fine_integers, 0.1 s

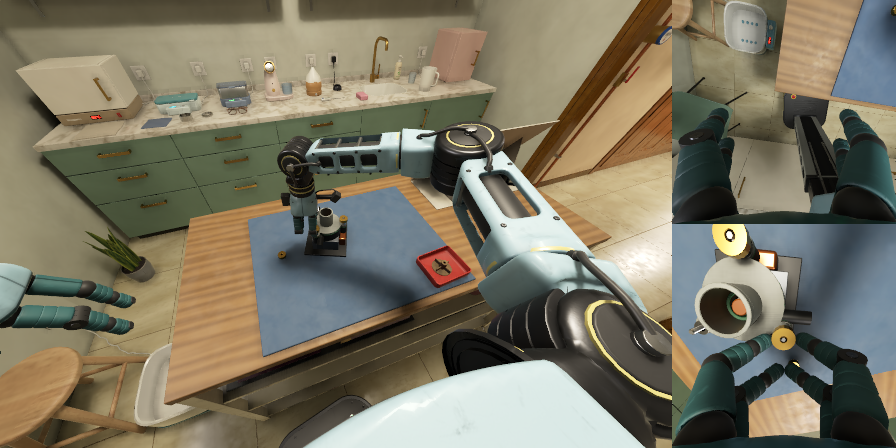R 533 -168 115, 0 -1 -100, -90 44 0, 23, tips 18 -19 130, 19 20 131, -19 8 128, -19 -8 127. L 352 214 296, 0 0 -100, 0 -100 0, 112, tips 19 66 131, 19 -66 131, -19 -66 131, -19 66 131. Base. Head -28 47. Camera 124 -37 579, 60 -33 -73, -47 -88 0
53294,-16840,11476,16596,-26655,94,2270,1787,-1927,13028,1857,1964,13094,-1857,822,12764,-1857,-774,12747,35190,21375,29563,31407,13,-27,11170,1857,6611,13104,1857,-6606,13105,-1857,-6606,13105,-1857,6615,13101,0,0,0,-4941,8121

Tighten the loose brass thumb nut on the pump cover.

53364,-16901,12416,16475,-26718,89,3419,1887,-2627,13128,1857,2564,13094,-1857,2022,13064,-1857,-1974,13047,35216,21348,29557,31413,12,-38,11170,1857,6611,13104,1857,-6606,13105,-1857,-6606,13105,-1857,6615,13101,-3,-11,-1,-4914,8123
